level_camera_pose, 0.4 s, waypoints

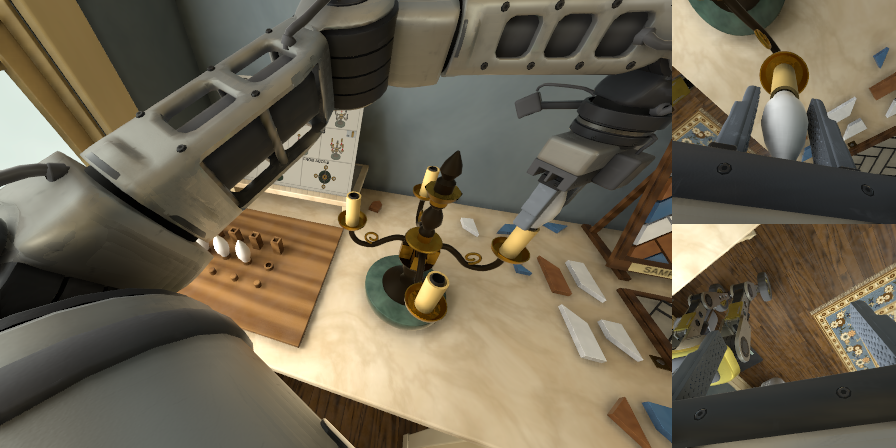R 439 69 -145, 0 100 0, 80 0 -60, 110. L 299 221 250, 0 100 0, 92 0 39, 42. Base. Head 36 44. Camera 510, 0 69 72, 100 0 0
R610517214500600500580500440110 L575555312500600500592500539042 B500500500 E500500

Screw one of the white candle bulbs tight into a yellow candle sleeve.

L575555312500600500598500480028
